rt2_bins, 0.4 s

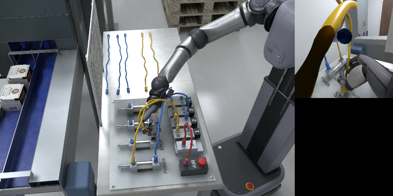R 636 27 78, 2 85 -53, 100 -2 0, 0, tips 14 33 92, 17 41 92, 5 37 62, -8 34 55. Base. Camera 897 544 893, -29 -62 -73, -91 42 -1

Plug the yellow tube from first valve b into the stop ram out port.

0 128 127 119 128 128 128 255 128 127 128 128 129 129 128 128 128 128 128 128 128 128 128
